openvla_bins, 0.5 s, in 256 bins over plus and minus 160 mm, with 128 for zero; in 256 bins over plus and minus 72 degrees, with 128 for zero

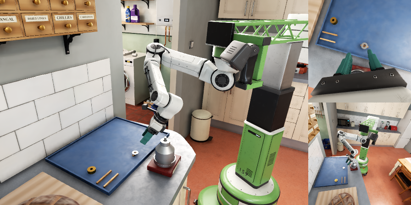R -44 169 1026, -55 74 38, 11 -39 91, 48. Base. Camera 689, 1 -92 -40

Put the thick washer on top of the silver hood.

87 160 162 129 117 123 129 128 128 128
